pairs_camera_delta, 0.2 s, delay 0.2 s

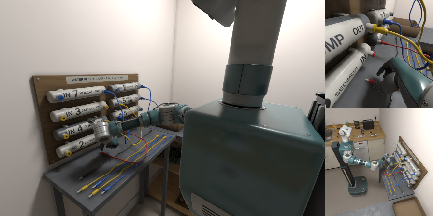R -326 225 835, -49 75 44, 47 -19 86, 11, tips 15 28 125, 15 65 125, 6 44 74, -10 40 66, -21 39 59. Base. Camera 505, 5 -96 -27

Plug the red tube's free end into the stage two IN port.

position x=-15 y=+30 z=+16 rotation rx=-0.3 ry=+1.6 rz=-1.8 grip=-1 thumb thumb_x=+0 thumb_y=+0 thumb_z=+0 index index_x=+0 index_y=+0 index_z=+0 middle middle_x=+0 middle_y=-1 middle_z=+0 ring ring_x=+0 ring_y=+0 ring_z=+0 little little_x=+1 little_y=+0 little_z=-1 | base forward=+0 left=+0 turn_left=+0.0
